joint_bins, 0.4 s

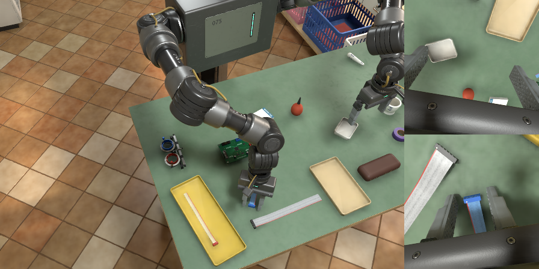R joints 100 8 -125 81 -65 1 25, 615 -168 871, 19 -18 -97, -67 -74 0, 40. L joints 124 21 -125 85 -72 33 149, 586 240 1081, 0 0 -100, 0 -100 0, 110. Torso joints 724. Base. Camera 1041 -541 1965, -55 25 -80, 43 90 -1

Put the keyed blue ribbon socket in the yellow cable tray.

128 128 127 127 129 129 127 0 128 128 128 128 128 128 128 255 128 128 128 128
